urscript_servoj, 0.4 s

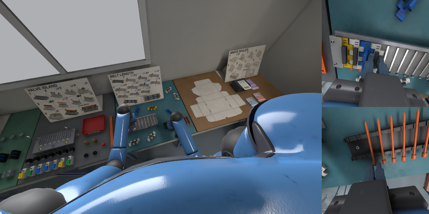R joints -5 -13 111 0 -99 5, 357 -191 29, 0 0 -100, 0 -100 0, 7. L joints -15 9 94 0 -103 16, 474 108 60, 0 0 -100, 1 -100 0, 15. Torso joints 787. Base. Camera 96 -19 848, 51 -14 -85, -27 -96 0
servoj([-0.0900, -0.2182, 1.9459, -0.0010, -1.7230, 0.0918]) # right
rq_move(236) # right
servoj([-0.2667, 0.1517, 1.6457, 0.0002, -1.7985, 0.2728]) # left
rq_move(215) # left
set_torso([0.787])
set_base([0.000, 0.000, 0.0000])

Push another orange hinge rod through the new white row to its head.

servoj([-0.0979, -0.2169, 1.9748, -0.0009, -1.7537, 0.0996]) # right
rq_move(255) # right
servoj([-0.2666, 0.1612, 1.6559, 0.0001, -1.8188, 0.2552]) # left
set_base([0.000, 0.000, -0.0004])
